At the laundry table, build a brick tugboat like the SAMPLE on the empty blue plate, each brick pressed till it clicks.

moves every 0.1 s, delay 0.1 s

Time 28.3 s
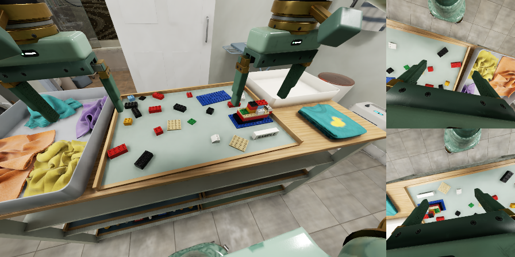C547 R537543310500600500403500475110e604513298 L446543299500600500403500475110e391498254 E486546

hold
R500502500 L500503500
R500509500e500507501 L500510501e501503499
R500518501e501516503 L499518501e501508499
R500524502499500500500e501522506 L499523501499500500500e499514501
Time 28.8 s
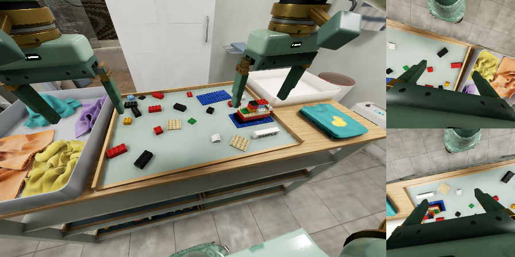C547 R537544309500600500403500475110e604511297 L446544298500600500403500475110e391496253 E486546

R499525501e501522506 L500525501e496520505
R500521499e501521506 L500521500e496520505
R500518499e501520506 L499520501e496520504
R500519499e500521506 L498524504499499499500e496523508
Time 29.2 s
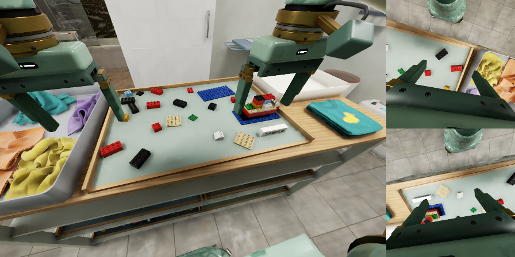C547 R538545306500600499403500475110e606512295 L447545295500600499403500475110e391495250 E486546

R500519499e500521506 L498526506498499499500e496525510
R500515499e500520506 L498523506498500499500e497523510
R501508497501500500500e500515504 L499515504e499517507
hold
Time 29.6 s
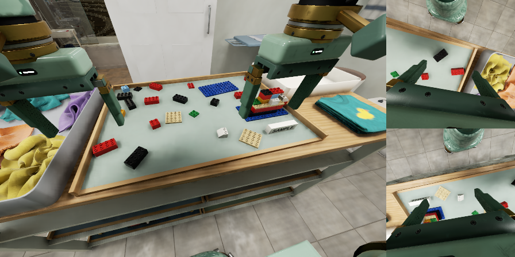C547 R540543300500600499403500475110e607512293 L447547292502600497403501475110e391496249 E486546

hold
hold
L500501499499500500500
hold
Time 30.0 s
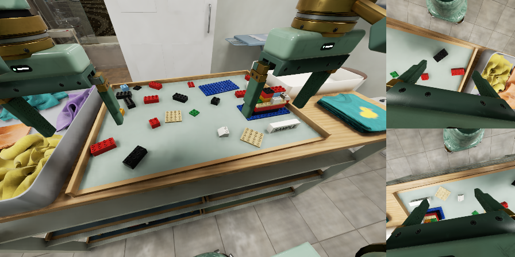C547 R540542299500600500403500475110e607512293 L448546292502600497403501475110e391496249 E486546

L494503503500502500472
L479508510501508500500
L464515518501514500500
L453520525501518500500
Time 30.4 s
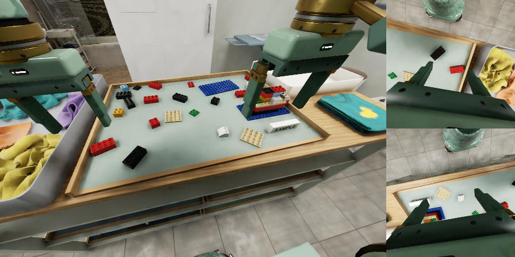C547 R540542299500600500403500475110e607512293 L441548295502600497401501483082e388499249 E486546

L448522528502520501500
L447522528502520501500
L451521525502519501500
L461518520502515501500
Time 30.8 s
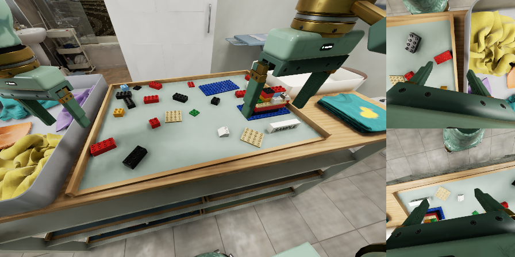C547 R540542299500600500403500475110e607512293 L419558307501600498401501513082e380513249 E486546

L474512513501510501500
L488505506
hold
L501499500501500500500
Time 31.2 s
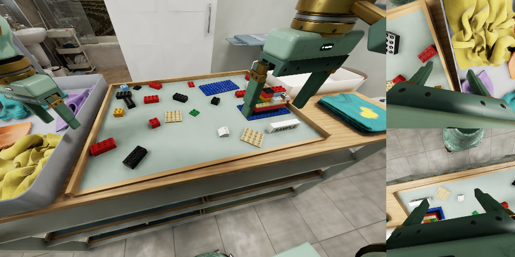C547 R540542299500600500403500475110e607512293 L409563312500600499403500525082e378520249 E486546

hold
hold
hold
B502498498
B505494495
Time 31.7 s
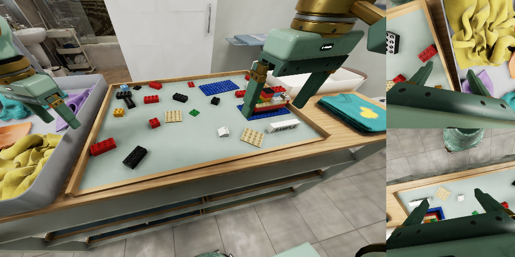C547 R540542299500600500403500475110e607512293 L409563312500600499403500525082e378520249 E486546

R501500500 B508490491
B510487489
B513485486
B515482484
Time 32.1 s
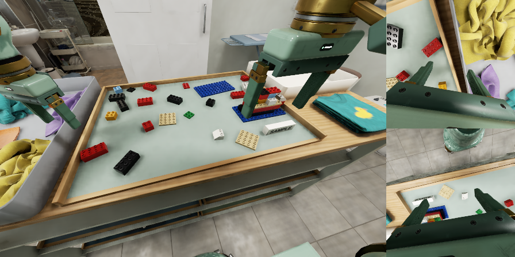C547 R540542299500600500403500475110e607512293 L409563312500600500403500525082e378520249 E486546

B517480482
B519478480
B520476479
B520474478
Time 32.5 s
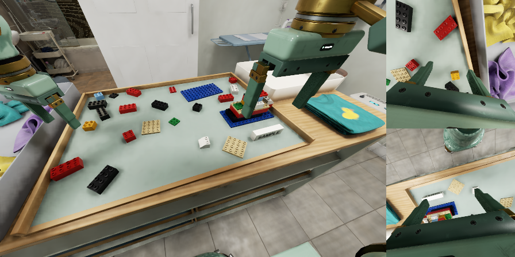C547 R540542299500600500403500475110e609512293 L409563312500600500403500525082e379520251 E486546

B521474477
B522474476
B522474476
B521474477
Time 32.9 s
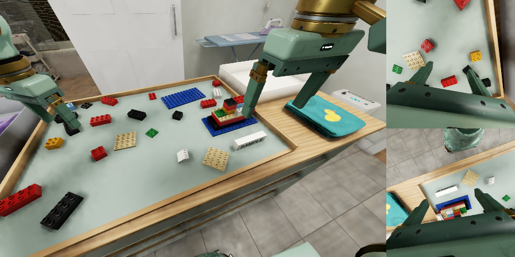C547 R540542299500600500403500475110e607512293 L409563312500600499403500525082e378520249 E486546

B520475479
B519477480
B517479481
B515481483
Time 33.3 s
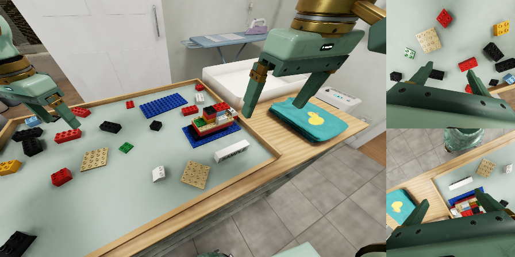C547 R540542299500600500403500475110e607512293 L409563312500600499403500525082e378520249 E486546

B514484486
B511487488
B509490490
B506493493
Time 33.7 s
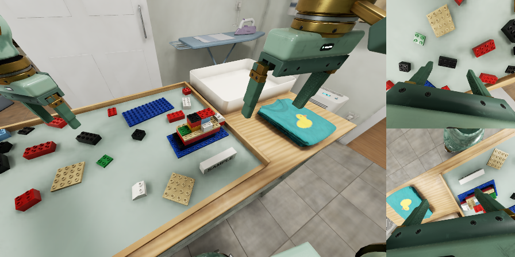C547 R540542299500600500403500475110e607512292 L409563312500600499403500525082e378520249 E486546

B503496497
hold
hold
L500500499
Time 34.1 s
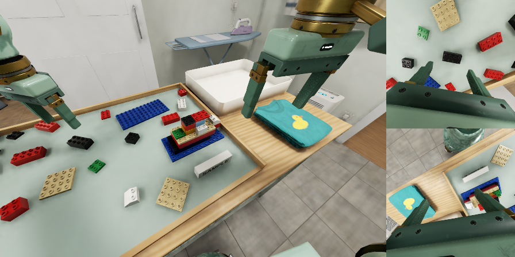C547 R540542299500600500403500475110e607512293 L409563312500600499403500525082e378520249 E486546

hold
hold
hold
L499511500500499500500
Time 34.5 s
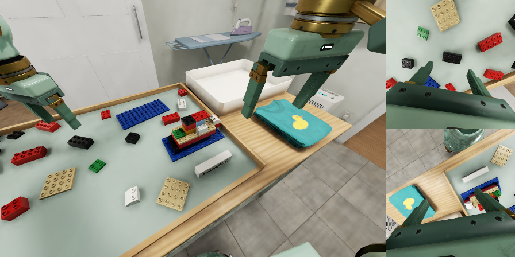C547 R540542299500600500403500475110e607512293 L409563312500600499403500525082e378520249 E486546

L499522500500498500500
L498526500500498500500
L498524500501498500500
L499517499
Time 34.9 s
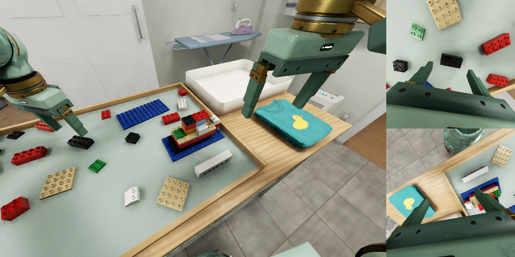C547 R540542299500600500403500475110e607512293 L409572312500600499402500522082e377524249 E486546

L500509499
L500504500
L500502500
hold
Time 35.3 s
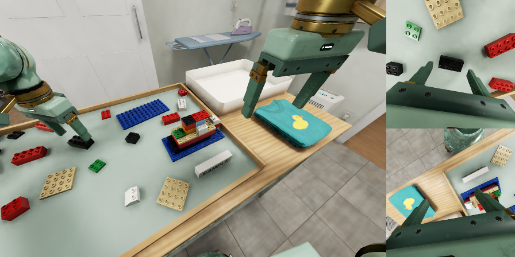C547 R540542299500600500403500475110e607512293 L408576312500600500402500522082e376527249 E486546

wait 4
L501499499
hold
L500499499
hold
hold
L500509499500500500496
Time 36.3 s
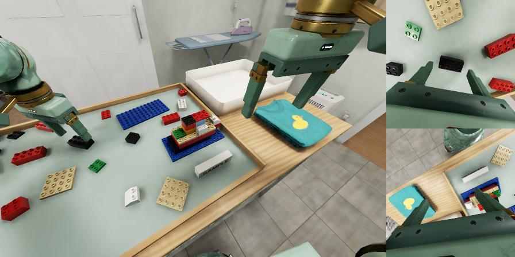C547 R540542299500600500403500475110e607512293 L409576312500600500402500522082e376527248 E486546

L499519499
L499517500
L500510500
L501505499
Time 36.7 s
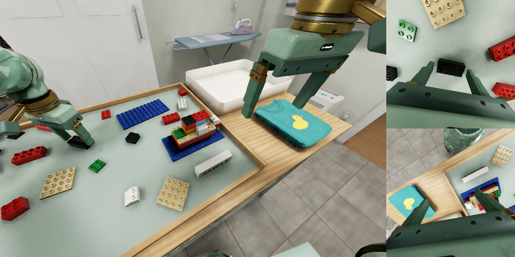C547 R540542299500600500403500475110e607512293 L408582312500600500402500522078e375530248 E486546

L500502499500500500460
L500500500500500500460
L500500500500500500490
L500500499500500500490
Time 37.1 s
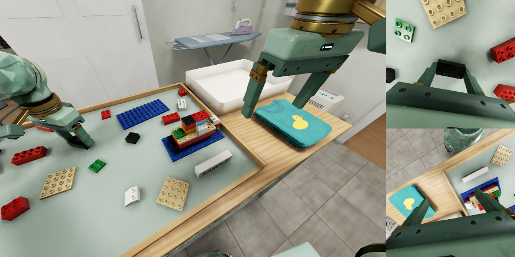C547 R540542299500600500403500475110e607512293 L408584312500600500402500522062e375531249 E486546

L501498501500501500490
L507488507500507500500
L515477516500514500500
L527479529500520500500
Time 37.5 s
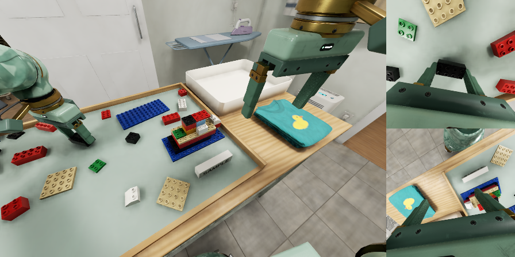C547 R540542299500600500403500475110e607512293 L412579316500600500405500532062e378529253 E486546

L536487539500524500500
L540491543501526500500
L539493542501526500500
L534499536501524500500
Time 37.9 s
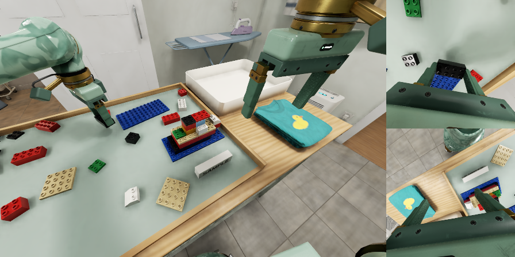C547 R540542299500600500403500475110e607512292 L426574331500600499421501562062e390528266 E486546

L527506529501520501500
L515508517501512500500
L505508505501504500500
L500505499
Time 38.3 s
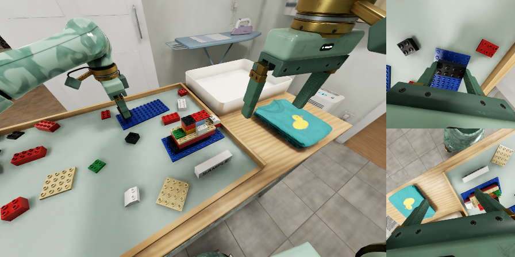C547 R540542299500600500403500475110e607512292 L435577342500600499438501579062e406531277 E486546

L500502499
L500501500
hold
hold
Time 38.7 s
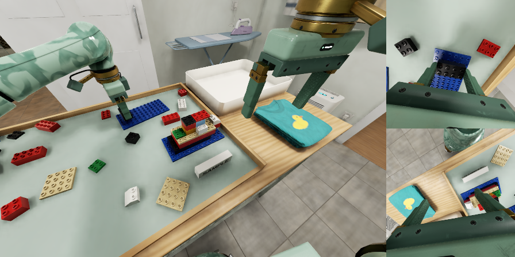C547 R540542299500600500403500475110e607512293 L435578342500600500438500579062e405532277 E486546

L500499499
L500500499
L500504499
L499507499
L499506499
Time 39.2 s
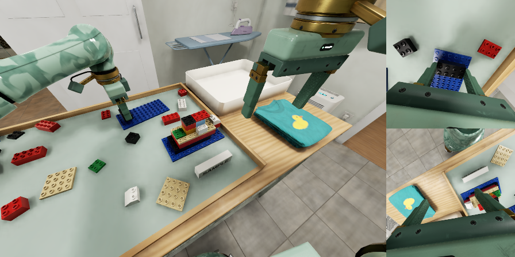C547 R540542299500600500403500475110e607512293 L435579342500600500438500579062e405533277 E486546

L499504499
L500502499
hold
hold
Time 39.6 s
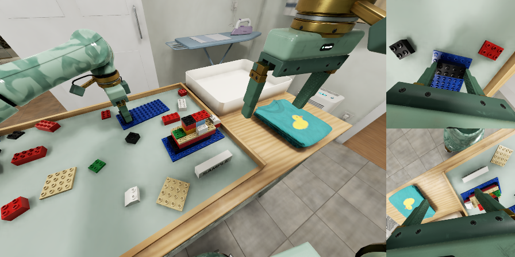C547 R540542299500600500403500475110e607512293 L435581342500600500438500579062e405534277 E486546

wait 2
L501501500
hold
L501501499
L501502499
L501503499
